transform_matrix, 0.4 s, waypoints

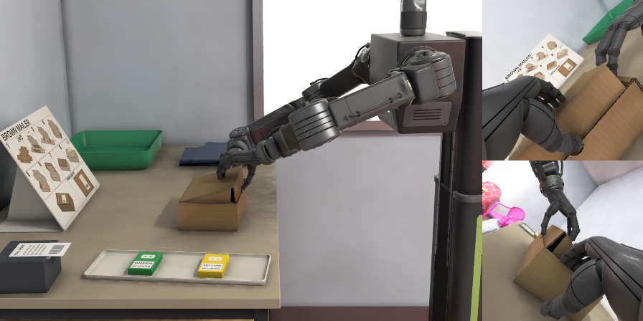R 507 -196 862, 18 60 -78, 20 76 62, 63, tips 12 2 105, 18 77 106, 4 77 105, -11 78 102, -23 77 91. L 512 -59 900, 36 -17 -92, -83 39 -40, 55, tips 12 -8 105, 18 -77 105, 3 -76 105, -10 -74 102, -23 -76 91. Base. Camera 608 1762 1425, -6 -97 -25, -100 7 -2
right matrix: -0.963 0.204 0.176 0.507 0.269 0.756 0.597 -0.196 -0.012 0.622 -0.783 0.862; gripper: 0.063; thumb: 0.012 0.002 0.105; index: 0.018 0.077 0.106; middle: 0.004 0.077 0.105; ring: -0.011 0.078 0.102; little: -0.023 0.077 0.091
left matrix: -0.429 -0.827 0.363 0.512 -0.903 0.393 -0.173 -0.059 0.000 -0.402 -0.916 0.900; gripper: 0.055; thumb: 0.012 -0.008 0.105; index: 0.018 -0.077 0.105; middle: 0.003 -0.076 0.105; ring: -0.010 -0.074 0.102; little: -0.023 -0.076 0.091
base: 0.000 0.000 0.000

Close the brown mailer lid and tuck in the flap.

right matrix: -0.924 0.349 0.154 0.488 0.381 0.838 0.390 -0.230 0.007 0.419 -0.908 0.902; gripper: 0.057; thumb: 0.012 0.002 0.104; index: 0.018 0.077 0.105; middle: 0.003 0.070 0.105; ring: -0.011 0.077 0.102; little: -0.023 0.078 0.090
left matrix: -0.433 -0.876 0.214 0.491 -0.901 0.420 -0.105 -0.053 0.002 -0.238 -0.971 0.881; gripper: 0.065; thumb: 0.013 -0.001 0.105; index: 0.018 -0.078 0.106; middle: 0.004 -0.079 0.105; ring: -0.010 -0.078 0.102; little: -0.023 -0.079 0.090
